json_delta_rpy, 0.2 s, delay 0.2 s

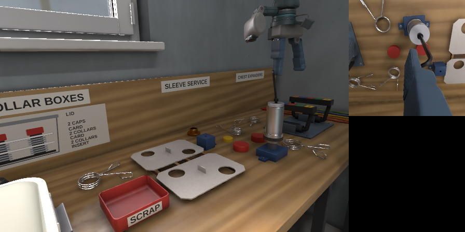R 455 -183 1058, 0 1 -100, 63 77 0, 72. Camera 360 553 1099, 55 -80 -25, -83 -56 -4

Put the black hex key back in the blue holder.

{"arm": {"position": {"x": -0.4, "y": 13.9, "z": 11.0}, "rotation": {"roll": 0.0, "pitch": -0.3, "yaw": -3.6}, "grip": 0.57}}
